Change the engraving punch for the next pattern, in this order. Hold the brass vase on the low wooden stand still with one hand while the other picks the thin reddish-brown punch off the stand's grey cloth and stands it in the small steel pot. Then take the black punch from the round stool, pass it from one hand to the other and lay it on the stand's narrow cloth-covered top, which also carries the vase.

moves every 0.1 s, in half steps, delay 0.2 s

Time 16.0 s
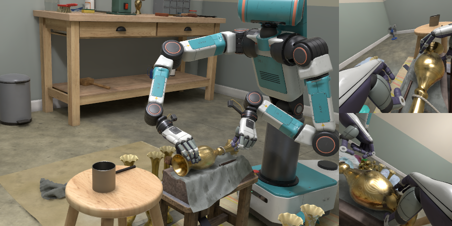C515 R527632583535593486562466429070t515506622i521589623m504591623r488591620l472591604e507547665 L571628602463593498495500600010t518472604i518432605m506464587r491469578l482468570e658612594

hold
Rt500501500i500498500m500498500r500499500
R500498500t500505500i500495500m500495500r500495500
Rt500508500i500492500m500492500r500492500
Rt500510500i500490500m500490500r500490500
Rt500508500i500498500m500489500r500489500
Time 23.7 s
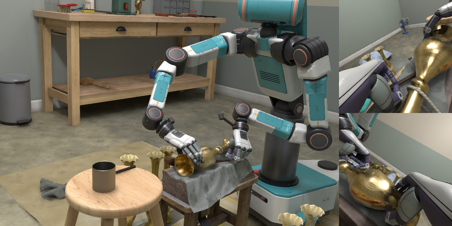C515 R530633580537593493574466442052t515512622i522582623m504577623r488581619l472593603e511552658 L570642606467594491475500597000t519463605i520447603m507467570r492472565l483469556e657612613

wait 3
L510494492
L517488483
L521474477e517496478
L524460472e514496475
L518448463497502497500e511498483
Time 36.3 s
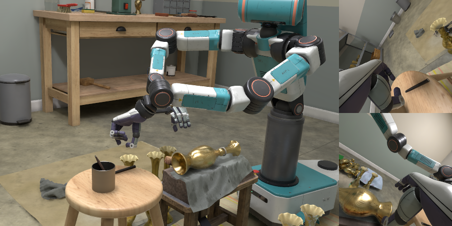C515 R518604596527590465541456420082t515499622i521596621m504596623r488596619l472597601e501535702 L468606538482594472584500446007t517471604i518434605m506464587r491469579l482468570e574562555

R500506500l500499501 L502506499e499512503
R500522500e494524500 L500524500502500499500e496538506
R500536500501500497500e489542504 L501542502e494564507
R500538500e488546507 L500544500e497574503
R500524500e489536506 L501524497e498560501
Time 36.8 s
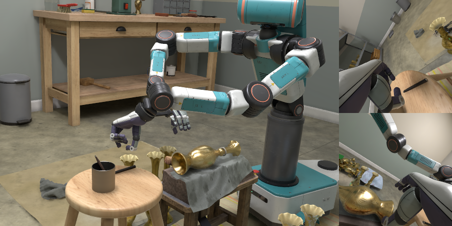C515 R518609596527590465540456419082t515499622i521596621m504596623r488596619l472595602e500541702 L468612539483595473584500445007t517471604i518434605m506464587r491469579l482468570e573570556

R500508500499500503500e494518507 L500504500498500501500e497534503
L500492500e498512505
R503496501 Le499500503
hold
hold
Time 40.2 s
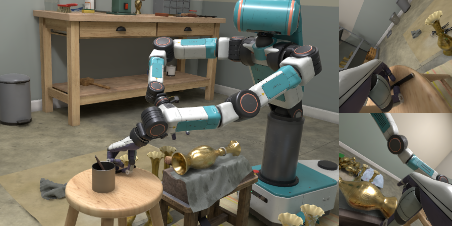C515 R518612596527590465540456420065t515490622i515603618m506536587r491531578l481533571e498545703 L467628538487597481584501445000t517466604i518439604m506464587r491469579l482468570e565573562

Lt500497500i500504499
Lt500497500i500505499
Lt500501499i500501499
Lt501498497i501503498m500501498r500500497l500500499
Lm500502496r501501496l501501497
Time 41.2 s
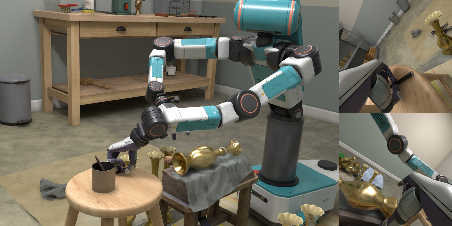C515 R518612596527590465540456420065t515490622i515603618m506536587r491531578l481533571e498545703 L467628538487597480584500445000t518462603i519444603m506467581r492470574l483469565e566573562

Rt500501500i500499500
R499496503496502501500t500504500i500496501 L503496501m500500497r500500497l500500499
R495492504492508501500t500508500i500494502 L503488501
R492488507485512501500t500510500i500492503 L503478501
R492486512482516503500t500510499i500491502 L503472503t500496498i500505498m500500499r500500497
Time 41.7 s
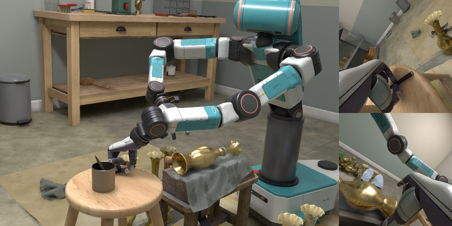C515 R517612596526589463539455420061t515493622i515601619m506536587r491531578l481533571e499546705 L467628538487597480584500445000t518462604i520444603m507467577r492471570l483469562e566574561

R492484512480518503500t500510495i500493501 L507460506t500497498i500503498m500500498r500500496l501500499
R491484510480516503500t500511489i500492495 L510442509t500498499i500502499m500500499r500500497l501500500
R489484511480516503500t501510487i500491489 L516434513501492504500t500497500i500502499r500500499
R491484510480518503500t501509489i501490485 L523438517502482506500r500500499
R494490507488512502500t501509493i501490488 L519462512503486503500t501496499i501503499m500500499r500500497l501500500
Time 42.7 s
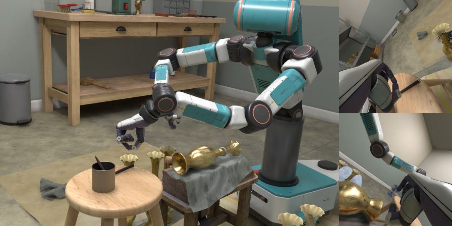C515 R513606599512577438524437426014t517525604i517572605m506536587r491531578l481533571e505560722 L472610541486597481588503453000t518459603i520448602m507467572r492471566l483469558e575580556

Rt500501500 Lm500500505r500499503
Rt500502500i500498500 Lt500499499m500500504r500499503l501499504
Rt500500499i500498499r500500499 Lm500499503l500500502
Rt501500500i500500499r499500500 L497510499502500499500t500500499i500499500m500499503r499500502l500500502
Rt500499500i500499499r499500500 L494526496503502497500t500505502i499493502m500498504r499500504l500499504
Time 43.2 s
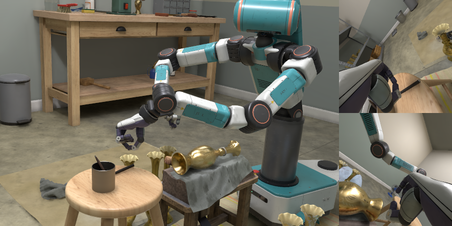C515 R513606599512577438524437426008t517528604i518567606m506536587r491531578l481533571e505560722 L472610541486597481588503453000t517460603i520448602m507467576r492470569l483469561e575580556

Ri500501500r500499500 L489538493504504494500t499509502i498488503m500497505r500500506l500499505
Rt500501500r501500500 L486540492504504494500t500510501i498488502m500497505r500500505
L486540490505504496500m500499503r500499503
L488542492505504496500m499500502r500498503l500499505
L492536495m499500502r500499502
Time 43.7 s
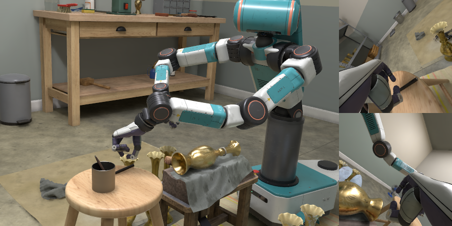C515 R513606599512578438524437426008t518528604i518567605m506536587r492531578l481532571e505560722 L469619540490598484587501451004t517469605i518436605m507464583r492470576l482469566e569575559

Ri500499500r499500500 L495524498499502498500l500499502
L499520498m500500502l500500501
L500518500500500500500l500500501
L502514499
Lm500500501
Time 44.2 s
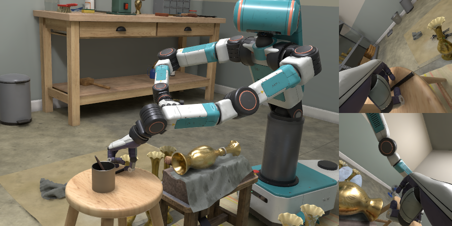C515 R513606599512577438524437426007t518529604i518566605m506536587r491531578l481532571e505560722 L468628539492599486586500449007t517471604i518434605m506464586r492469578l482468570e564570562

Li500499501
hold
Lt500499500
Lt500496500i500502501
Lt500495500i500503501
Li500503500
Li500504500
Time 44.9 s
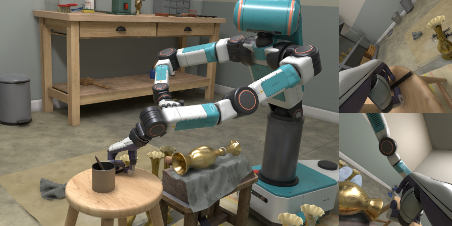C515 R513606599512577438524437426007t518529604i518566605m506536587r491531578l481532571e505560722 L467628539491599486586500449003t517468605i518436604m506464587r492469579l482468570e564570563

Lt500498500
Li500503500
Lt500498500i500503500
Lt500497499i500504499
hold
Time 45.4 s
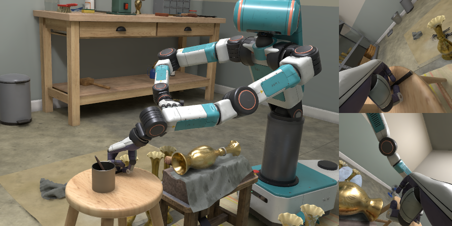C515 R513606599512577438524437426007t518529604i518566605m506536587r491531578l481532571e505560722 L467628539492599486586500449000t517464605i519440604m506464587r492469579l482468570e564570563

Lt500497500i500504500
Lt500501499i500501500r500500499
Lt501498498i501503499m500501497r500501497l501500498
Lt501496496i501504497m500502496r500501496l501501496
Lt501496497m500502496r500501496l502501496
Lt500496498m500502496r500501496l501501496
Lt500497499i500503499m500502496r500501496l501501496
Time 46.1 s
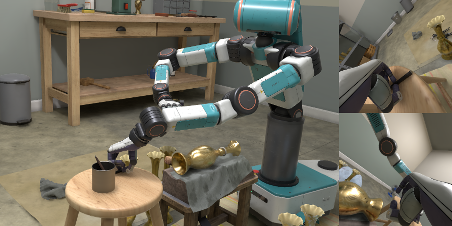C515 R513606599512577438524437426007t518529604i518566605m506536587r491531578l481532571e505560722 L468628539492599486586500449000t518462603i519443603m506465584r492470576l483469567e564570563

Lm500501496r500501496
Lm500501496r500501496l500500498
hold
Lm500500497r500500497
hold
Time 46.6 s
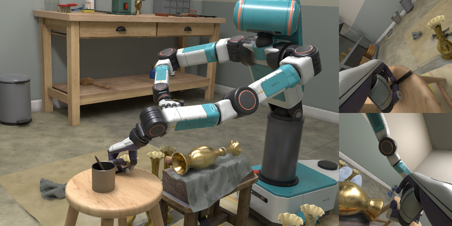C515 R513606599512577438524437426007t518529604i518566605m506536587r491531578l481532571e505560722 L468628539492599486586500449000t518462603i519443603m506467576r492471570l483470562e564570563

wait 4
L500496500
L500490500
L500486500
L500484500t501496499i501504499r500500497
L500486500t501495498i501504498m500500499l501499499
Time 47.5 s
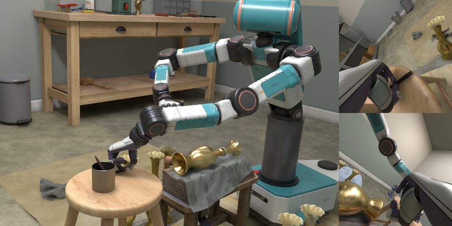C515 R513606599512578438524437426007t518529604i518566605m506536587r491531578l481532571e505560722 L468627539492599486586500449000t518462603i519444603m506467576r492471570l483470561e564571562

L500486500t501496498m500500497r500500496l501499498
Lt500498499i500502499m500500499l501500500
Lm500500501r500500499l500500502
Lm500500503r499500501l500500503
Lt500497499
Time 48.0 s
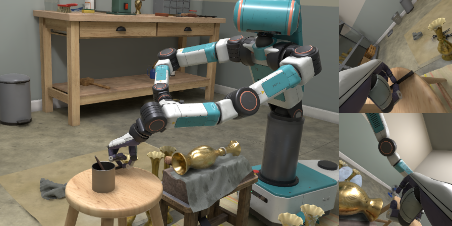C515 R513606599512577438524437426007t518529604i518566605m506536587r491531578l481532571e505560722 L468625539492599486586500449000t518462604i519444603m506467574r492471567l483469560e564571561

hold
L500492500
L500486500
L500484500
L501486502
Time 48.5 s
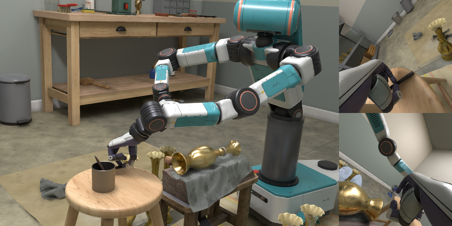C515 R513606599512578438524437426007t518529604i518566605m506536587r491531578l481532571e505560722 L467623538492599486586500449000t518461604i519444603m507467576r492471569l482469561e565571561

hold
L502496499
hold
hold
L500490500
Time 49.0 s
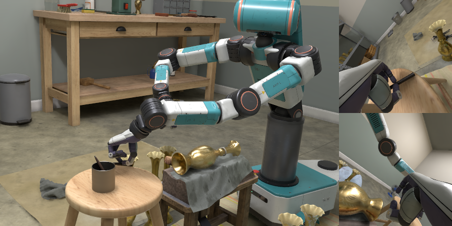C515 R513606599512578438524437426007t518529604i518566605m506536587r491531578l481532571e505560722 L468622538492599486586500449000t518461604i519444603m507467576r492471569l482469561e565571561

L498482501
L498480501
L500480500
L501480497
L499478498
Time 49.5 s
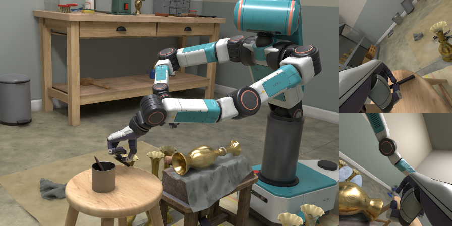C515 R513606599512578438524437426007t518529604i518566605m506536587r491531578l481532571e505560722 L467618538492599486586500449000t518461604i519444603m507467576r492471569l482469561e565570560

L499480498
L499482498
hold
L500496500
hold
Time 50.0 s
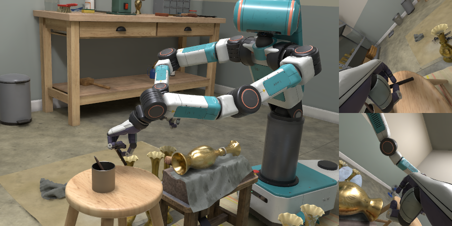C515 R513606599512577438524437426007t518529604i518566605m506536587r491531578l481532571e505560722 L467614538492599486586500449000t518461604i519444603m507467576r492471569l482469561e565568559

hold
R491496493499506496500 L502496499500494500500
R479494484496510491500 L503492501501488502500
R470492477496516484500 L503490501501484502500
R463488471496520482500 L502488499500478504500
R459488466493522481500 L504486499500474504500
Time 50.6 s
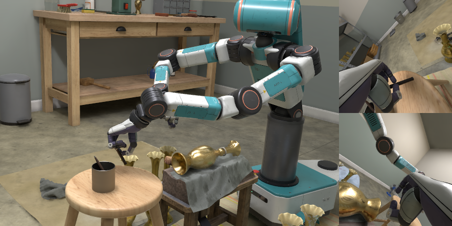C515 R510605596512576436517435426007t518529604i518566605m506536587r491531578l481532571e506562721 L467613538492599486589501454000t518461604i519444603m507467576r492471569l482469561e567572559

R459488466493522481500 L506486498499472503500
R459490466495522481500 L504484500500470504500t500496498m500500501l501500502
R459490466495522481500 L503484501500470504500t500497498
R461492464494522479500 L502486499500470504500
R459492464492522479500 L504484499500472504500
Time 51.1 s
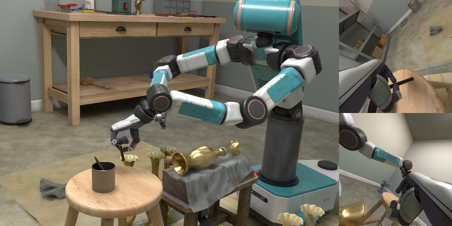C515 R498602587512570430490431429007t518529604i518566605m506536587r491531578l481532571e506570715 L468609538492598484598504479000t518461604i519444603m507467577r492471569l483469562e572579558

R459492466493524481500 L506484498501472502500r500500499
R461494465495524481500 L504484500501470502500
R462494463495522481500 L503484501500470504500
R462494461493522481500 L504486499500470504500
R462496461493522481500 L504486499499470503500r500500499
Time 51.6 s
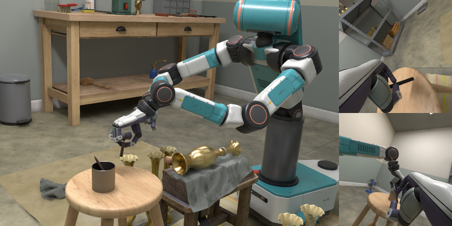C515 R486600575510563423459432439007t518529604i518566605m506536587r491531578l481532571e508578706 L469605537494598482599508510000t518461604i519444603m507467577r492471570l483469562e573582559

R462498463495522481500 L503484501499472503500
R464496462495524481500 L503484501500472504500
R464496460493524481500 L504484499500470504500
R463500458495522481500 L504484499499470503500e491496505
R463500458495522481500 L503484501499472503500e489494506
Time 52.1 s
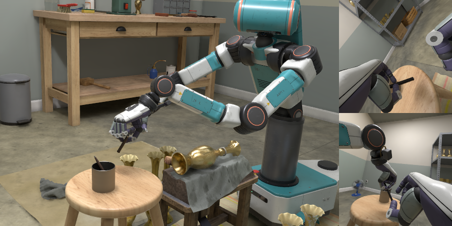C515 R476600565505558419437439453007t518529604i518566605m506536587r491531578l481532571e512587693 L470602537496598480593511535000t518461604i519444603m507467577r492471570l483469562e572584562

R465498460493522481500 L504486499499474503500t500497497
R467500463494522483500 L503488501501478502500
R473498469497518486500 L502492499501484502500
R481498479498512490500 L502494499499490503500t500497498
R490498491 L502494499498494501500
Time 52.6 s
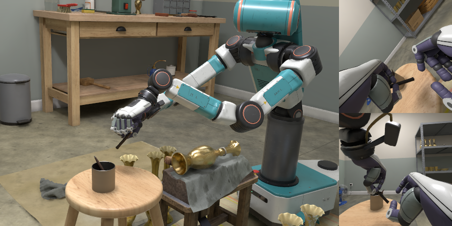C515 R466600554499553415419450470007t518529604i518566605m506536587r491531578l481532571e518592677 L471599537498598480581513557000t518461604i519444603m507467577r492471570l483469562e569583564

L501496502
hold
hold
hold
hold
hold
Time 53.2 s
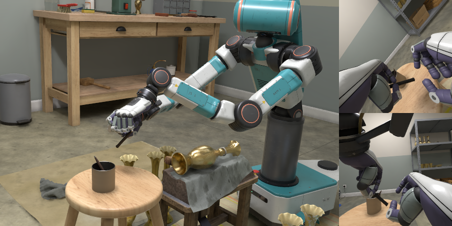C515 R464600552497553415416452473007t518529604i518566605m506536587r491531578l481532571e518593675 L471598537498598479579514559000t518461604i519444603m507467577r492471570l483469562e569582565

R503496501
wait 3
R504502483499502496500e504498483
R507506467500504494500
R510508458500504496500
R507510461500504496500
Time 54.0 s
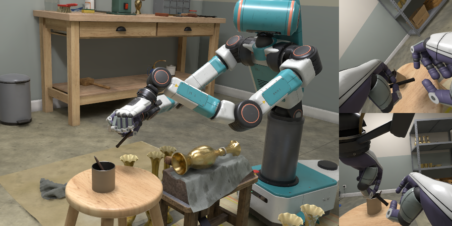C515 R465600550497552415415454474007t518529604i518566605m506536587r491531578l481532571e519592671 L471598537498598479579514559000t518461604i519444603m507467577r492471570l483469562e569582565

R504510466
R503510473
R500510478
R499510481
R499506487
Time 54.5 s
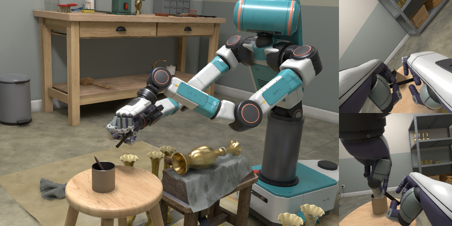C515 R466604541497553415413456476007t518529604i518566605m506536587r491531578l481532571e523592661 L471598537498598479579514559000t518461604i519444603m507467577r492471570l483469562e569582565

hold
hold
Rt500501500i500498500
Rt500505500i501495499
hold
Ri501495499
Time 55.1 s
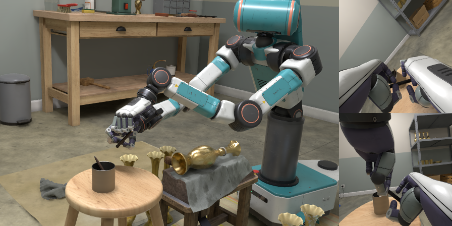C515 R466605539497553415413456476006t518529604i518565605m506536587r491531578l481532571e524592659 L471598537498598479579514559000t518461604i519444603m507467577r492471570l483469562e569582565

Rt500502500i500496499
Rt500502500i500496499
Rt500502500i501496499
Rt500503500i501496499
Rt500503500i500498500
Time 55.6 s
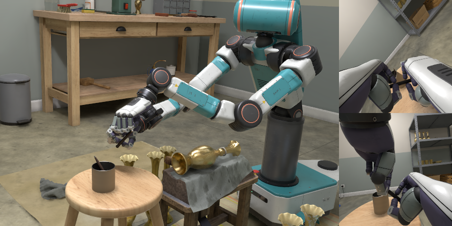C515 R466605539497553415413456476000t518535604i519558603m506536587r491531578l481532571e524592659 L471598537498598479579514559000t518461604i519444603m507467577r492471570l483469562e569582565

Rt500501498i500499499m500500499r500500499l501500499
Rt500503497i500497498m500499496r500499496l501499496
Rt501504497i501495497m500498496l502499496
Rt501505498i501495497m500498496r500499496l502499496
Rt500505498i501494497m500498496r500499496l502500496
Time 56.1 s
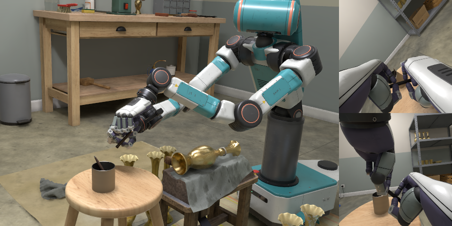C515 R466605539497553415413456476000t518537603i519556603m506536584r491531576l482532568e524592659 L471598537498598479579514559000t517461604i519444603m507467577r492471570l483469562e569582565

Rm500498496r500499496l501500496
Rm500499496r500499496l501499496
Rt500505497m500499496r500499496l501499496
Rm500499496r500499496l501500496
Rm500499496r500499496
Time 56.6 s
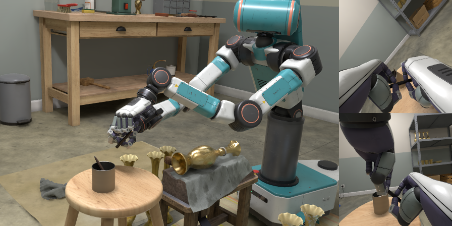C515 R466605539497553415413456476000t518538604i519555603m506533578r491529571l483531562e524592659 L471598537498598479579514559000t517461604i519444603m507467577r492471570l483469562e569582565

Rm500499496r500500496l500500498
Rm500500496r500500496
hold
Rm500500497r500500496
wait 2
Lt500499499i500501499r500500499
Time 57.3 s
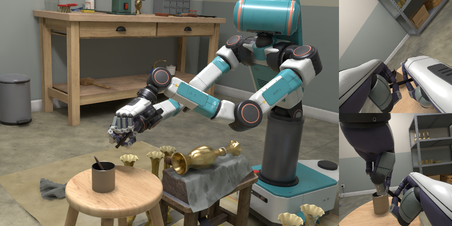C515 R466605539497553415413456476000t518538604i519556603m507532570r492529565l483530557e524592659 L471598537498598479579514559000t517461604i519444603m507467577r492471570l483469562e569582565

Lt501500500i500500499r500500501l500500501
Lt500501500i500499500r499500500l499500500
Lr500500499l500500499
Lt499504500i499496501m500499503r500499502l500499502
Lt500507502i499493502m500499505r500499503
Li499493501m500499505r500500505
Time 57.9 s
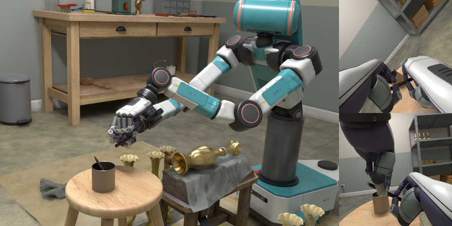C515 R466605539497553415413456476000t517538604i519555603m507532570r492529565l483530557e524592659 L471598537498598479579514559000t517463604i519442603m507467578r492470570l482469562e569582565

Lt500504500m500499505r500500504l500499502
Lm500499503r500499504l500499506
Lm500499503
Lm500499502
Lm500499502
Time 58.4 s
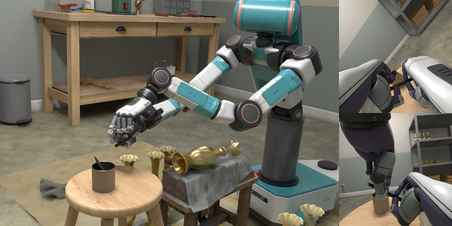C515 R466605539497553415413456476000t517538604i519555603m507532570r492529565l483530557e524592659 L471598537498598479579514559004t517469604i518435604m507465585r492469577l482468569e569582565

L501490502l500500501
L502476506
L505462507501500502500t500502500i499498501
L510458503501500504500
L523458493501500508500i500499500e517500477
L542458482501502513500e541514461
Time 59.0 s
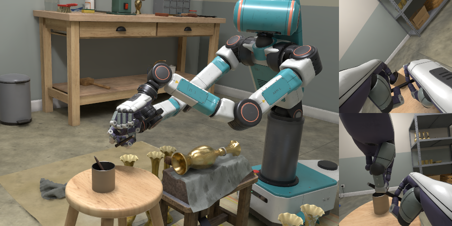C515 R466605539497553415413456476000t517538604i519555603m507532570r492529565l483530557e524592659 L471592538497598479579515559006t517470604i518434605m507464587r492469578l482468570e569581564

L549466477501502515500e548524463
L540474481501502515500
L524484489501502508500
L511492494
L502498499500500500500
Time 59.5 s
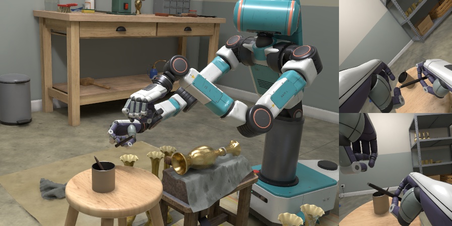C515 R466605539497553415413456476000t517538604i519555603m507532570r492529565l483530557e524592659 L481583533485597480578524558007t517471604i518434605m507464587r492469578l482468570e578585556

hold
hold
R505496502501496502500 L519492495499500503500
R510496505503492503500 L542484486498500507500
R514496508504486505500t502505497m500501500l501501500 L568478476498502511500
